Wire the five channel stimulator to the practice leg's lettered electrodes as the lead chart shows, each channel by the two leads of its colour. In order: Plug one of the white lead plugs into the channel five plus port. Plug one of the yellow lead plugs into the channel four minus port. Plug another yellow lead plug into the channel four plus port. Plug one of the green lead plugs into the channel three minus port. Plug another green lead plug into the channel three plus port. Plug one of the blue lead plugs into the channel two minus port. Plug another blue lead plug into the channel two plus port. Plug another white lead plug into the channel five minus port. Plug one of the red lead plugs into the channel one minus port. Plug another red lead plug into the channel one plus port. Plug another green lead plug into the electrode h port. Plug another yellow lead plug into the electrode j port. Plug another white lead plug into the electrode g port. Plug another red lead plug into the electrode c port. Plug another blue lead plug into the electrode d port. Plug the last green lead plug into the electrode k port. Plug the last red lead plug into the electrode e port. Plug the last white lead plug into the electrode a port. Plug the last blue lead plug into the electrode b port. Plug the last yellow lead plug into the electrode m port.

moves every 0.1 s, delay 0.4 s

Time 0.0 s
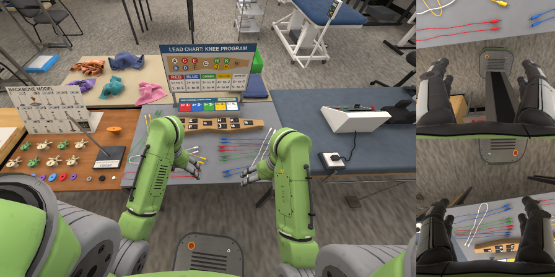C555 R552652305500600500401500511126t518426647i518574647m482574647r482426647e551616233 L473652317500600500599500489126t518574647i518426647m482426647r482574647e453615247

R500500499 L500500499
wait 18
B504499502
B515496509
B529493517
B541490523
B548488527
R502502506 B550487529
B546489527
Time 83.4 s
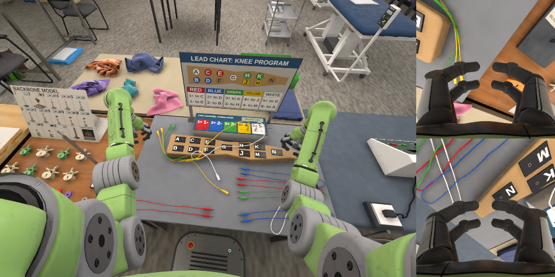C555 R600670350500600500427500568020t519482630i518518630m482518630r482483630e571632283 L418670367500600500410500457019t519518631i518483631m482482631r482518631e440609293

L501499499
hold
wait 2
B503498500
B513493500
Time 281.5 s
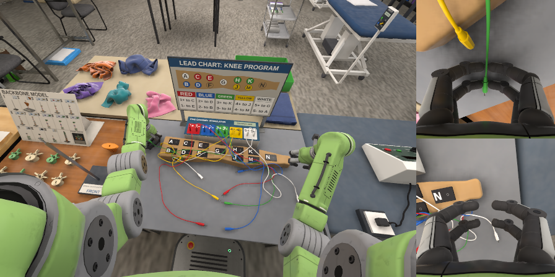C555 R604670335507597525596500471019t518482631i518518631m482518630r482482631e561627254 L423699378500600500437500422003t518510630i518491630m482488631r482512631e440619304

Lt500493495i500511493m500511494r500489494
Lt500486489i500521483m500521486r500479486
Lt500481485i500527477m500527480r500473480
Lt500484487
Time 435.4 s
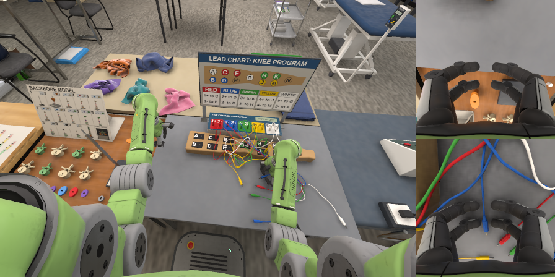C555 R576698330500600500527500404014t518485630i518515630m482515630r482485630e556644255 L441676369501600500495500400019t518517630i518482631m482482631r482517631e449615292

Rt500503500i500496500
Rt500504500i500496500
Ri500496501
Rt500504501i500496501
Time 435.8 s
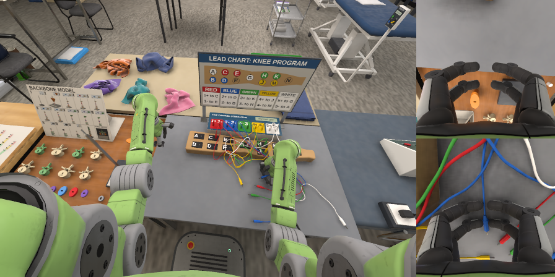C555 R575698330500600500527500404005t518489630i518510630m482512630r482488630e556644255 L441676368501600500495500400019t518517630i518482631m482482631r482518631e449615292

Ri500495501
Rt500504500i500495500
Rt500507495i500489493m500490495r500510495
Rt500514489i500479483m500479487r500521487
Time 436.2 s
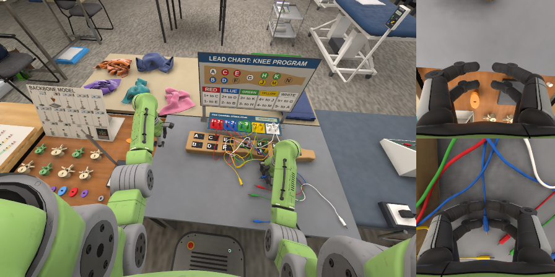C555 R575698330500600500527500404000t518492631i518506631m482513630r482487630e556644255 L441676368501600500495500400019t518517630i518482631m482482631r482518631e449615292

Rt500519484i500472475m500474480r500527480
Rm500475481
Rt500517486i500473478r500525482
hold
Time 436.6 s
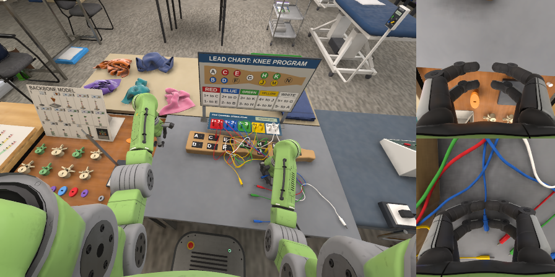C555 R575698330501600500527500404000t518493631i518506631m482510629r482489629e556644255 L441676369501600500495500400019t518517630i518482631m482482631r482518631e449615292

hold
R500497498
R500493498
R500487499
R498485499r500525481
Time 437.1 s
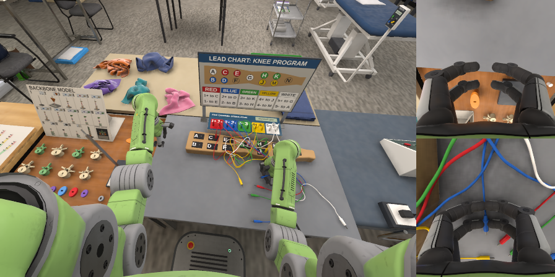C555 R575698330500600500527500404000t518494630i518505630m482510629r482490629e556644255 L441676368501600500495500400019t518517630i518482631m482482631r482518631e449615292

R493488497
R487493496
R480494494
R475493493500499500500
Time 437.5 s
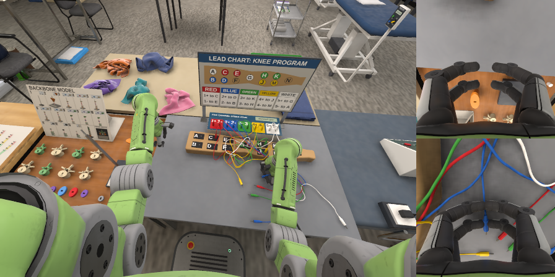C555 R575695329500600500527500404000t518494630i518505630m482510629r482490629e556643255 L441676368500600500495500400019t518517630i518482631m482482631r482518631e449615291

R471494493
R469494494
R467495496500500500500
R467495498
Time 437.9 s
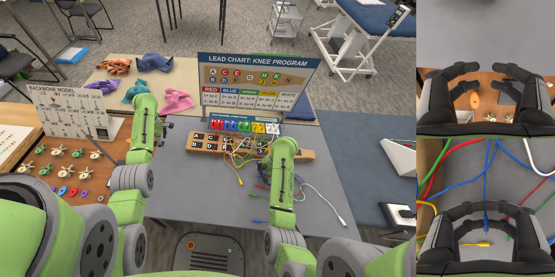C555 R569692328500600500527500404000t518494630i518505630m482510629r482490629e555643253 L441676368500600500495500400019t518517630i518482631m482482631r482518631e449615291

R467496499500500500500
R467497499500500499500
R467497499
R468496499
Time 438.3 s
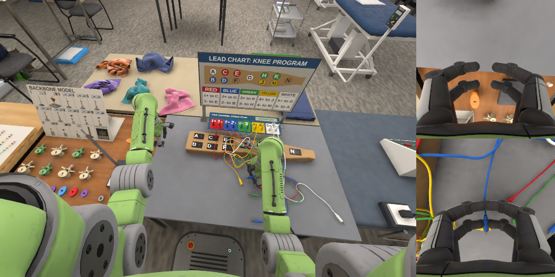C555 R555689326501600500528500404000t518494630i518505630m482510629r482490629e552643250 L441676368500600500495500400019t518517630i518482631m482482631r482518631e449615292

R470496499500500500500
R474497500
R480498500501500500500
R486498499
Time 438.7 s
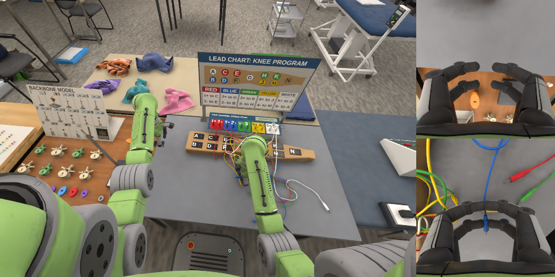C555 R541688326503600501528500404000t518494630i518505630m482510629r482490629e550642250 L441676368500600500495500400019t518517630i518482631m482482631r482518631e449615292

R492498499
hold
hold
hold
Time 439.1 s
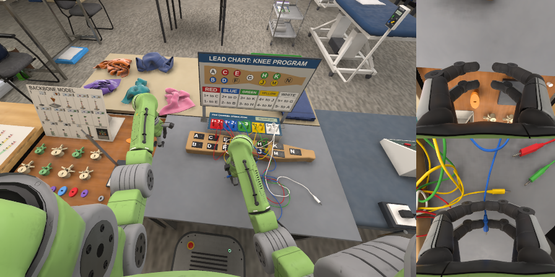C555 R531687326504600501528500404000t518494630i518505630m482510629r482490629e548641252 L441676368501600500495500400019t518517630i518482631m482482631r482518631e449615291

hold
hold
hold
hold
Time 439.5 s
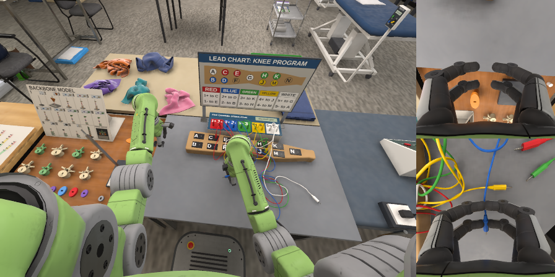C555 R530687326504600501528500404000t518494630i518505630m482510629r482490629e548641252 L441676368501600500495500400019t518517630i518482631m482482631r482518631e449615292

hold
hold
R492493504500498499500
R483485509502497497500
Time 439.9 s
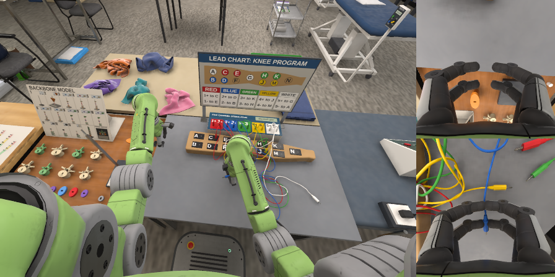C555 R530687326503600501528500404000t518494630i518505630m482510629r482490629e548641252 L441676368501600500495500400019t518517630i518482631m482482631r482518631e449615292

R478478517507499489500
R477477522513500482500
R478478523520499479500
R482482521525496478500
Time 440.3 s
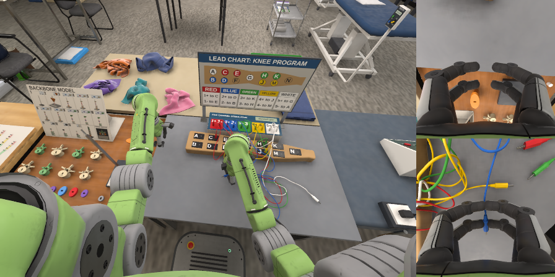C555 R527685327504600502530500404000t518494630i518505630m482510629r482490629e547640254 L441676368500600500495500400019t518517630i518482631m482482631r482518631e449615292

R487485519528493479500t500518486
R491487518529489481500
R493490517529486482500
R495492516528484483500
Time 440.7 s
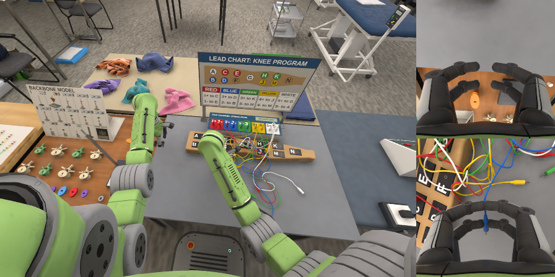C555 R519676337529593523533513406000t518494630i518505630m482510629r482490629e540639259 L441676368501600500495500400019t518517630i518482631m482482631r482518631e449615291

R496493516528482483500
R496493516527480483500
R497494516524479481500t500518485
R498495517522479479500
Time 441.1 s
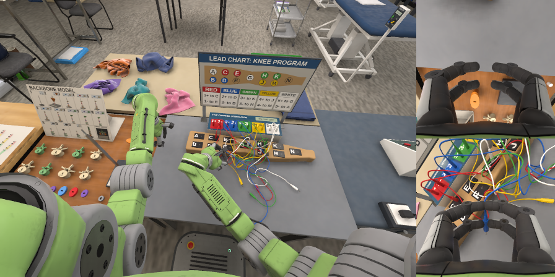C555 R515670346544565561553536423000t518494630i518504630m482510629r482490629e538643253 L441676368501600500495500400019t518517630i518482631m482482631r482517631e449615292

R498495518519478477500
R498497519515478475500
R499499518510480475500
R499501516506483477500
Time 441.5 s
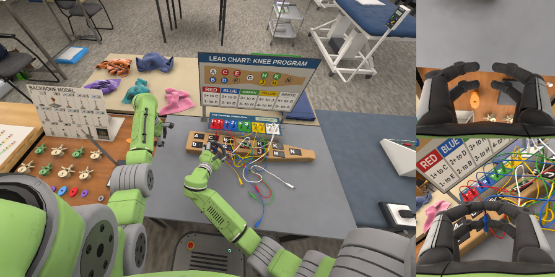C555 R513666355535528589580540456000t518494631i518504630m482510629r482490629e544646245 L441676368501600500495500400019t518517630i518482631m482482631r482518631e449615292

R500505513502488483500
R501508510500493488500
R501506506500496494500m500474481
hold
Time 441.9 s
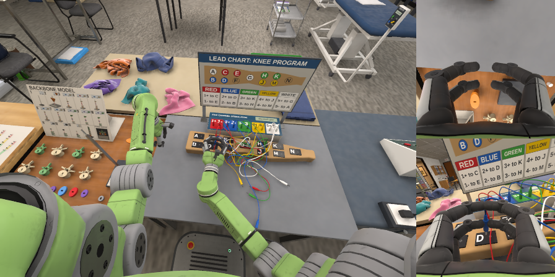C555 R511664363512502599598514487000t518494631i518504630m482510629r482490629e549648241 L441676369501600500495500400019t518517630i518482631m482482631r482518631e449615292

hold
Rr500526481
hold
hold
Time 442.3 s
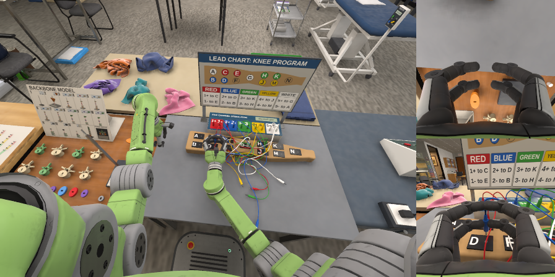C555 R510667367503500600600500497000t518494631i518504630m482510629r482490629e549648242 L441676368501600500495500400019t518517630i518482631m482482631r482518631e449615292

hold
Rt500519484
R501499499
R501499498
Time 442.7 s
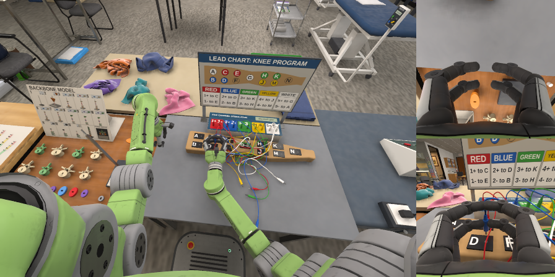C555 R510667367503500600600500497000t518494631i518504630m482510629r482490629e549648242 L441676368501600500495500400019t518517630i518482631m482482631r482518631e449615292

hold
hold
hold
hold
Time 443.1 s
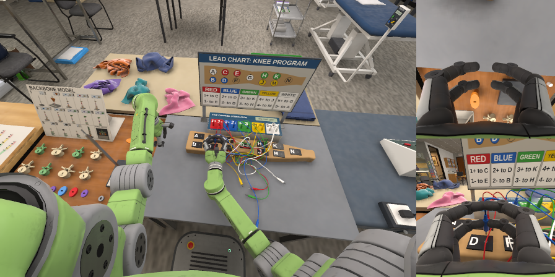C555 R510666367503500600600500497000t518494631i518504630m482510629r482490629e549648242 L441676368501600500495500400019t518517630i518482631m482482631r482517631e449615292

hold
hold
R496503500
R491507501
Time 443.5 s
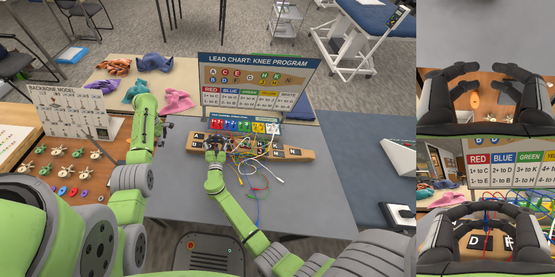C555 R510666367503500600600500497000t518494631i518504630m482510629r482490629e549648241 L441676368501600500495500400019t518517630i518482631m482482631r482518631e449615292

R491509501
R495510500
R499509499
R502506499
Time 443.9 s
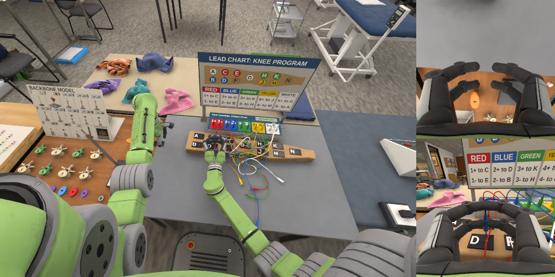C555 R509668367503500600600500497000t518494631i518504630m482510629r482490629e549648242 L441676368501600500495500400019t518517630i518482631m482482631r482518631e449615292

R506502498
R510500498
R513500497
R515500497
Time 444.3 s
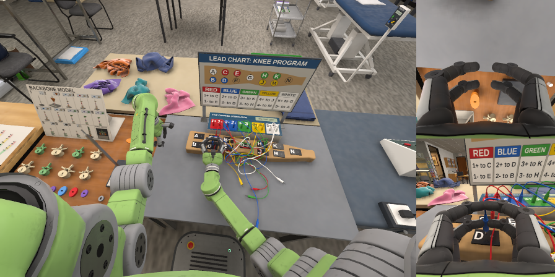C555 R507672368503500600600500497000t518494631i518504630m482510629r482490629e547648244 L441676368501600500495500400019t518517630i518482631m482482631r482518631e449615291

R514499497
R515499498
R515499498
R515498498
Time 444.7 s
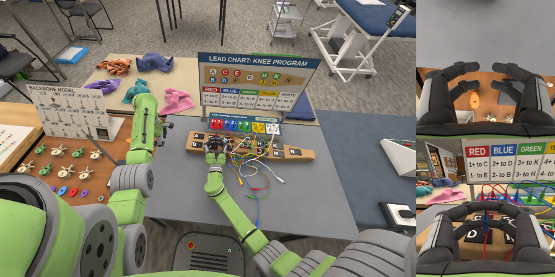C555 R511672367503500600600500497000t518494631i518504630m482510629r482490629e548648243 L441676368501600500495500400019t518517630i518482631m482482631r482518631e449615292

R509499498
R502498499
R493496500
R485494501
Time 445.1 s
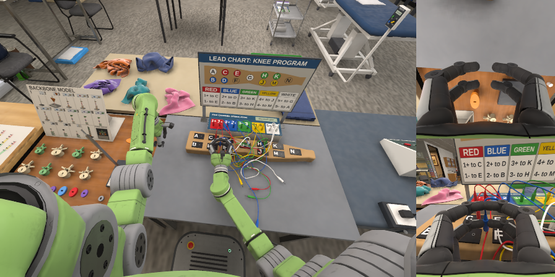C555 R517672367503500600600500497000t518494631i518504630m482510629r482490629e550648240 L441676368501600500495500400019t518517630i518482631m482482631r482518631e449615292

R480495501
R479497501
R487499500
R495499500
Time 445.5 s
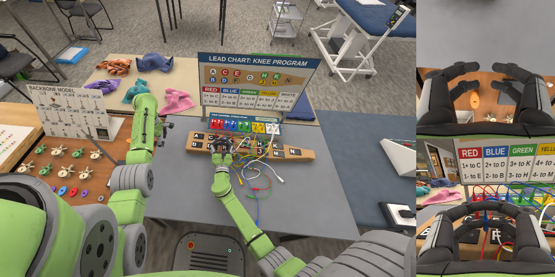C555 R517671367503500600600500497000t518494631i518504630m482510629r482490629e551648239 L441676368501600500495500400019t518517630i518482631m482482631r482518631e449615292

hold
R501499499
hold
hold
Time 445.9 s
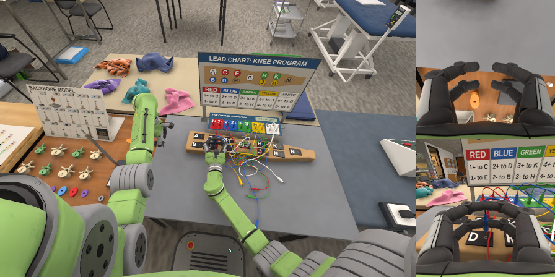C555 R510670367503500600600500497000t518494631i518504630m482510629r482490629e549648242 L441676368501600500495500400019t518517630i518482631m482482631r482518631e449615292

hold
R500501499
R500502498
R501503498
R501502499
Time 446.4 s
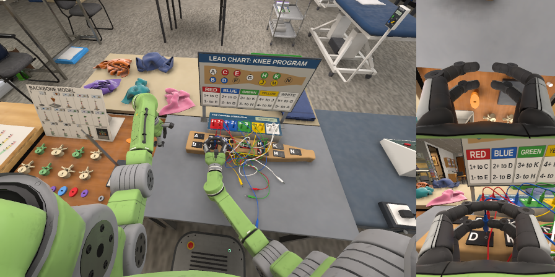C555 R510670367503500600600500497000t518494631i518504630m482510629r482490629e548648243 L441676368501600500495500400019t518517630i518482631m482482631r482518631e449615292

R501502500
R500501499
R500501499
R500501499
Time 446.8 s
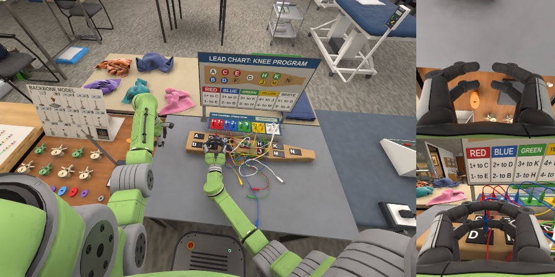C555 R510672367503500600600500497000t518494631i518504630m482510629r482490629e548648243 L441676368501600500495500400019t518517630i518482631m482482631r482518631e449615292

R501501499
R501501499
R501501499
R501501499
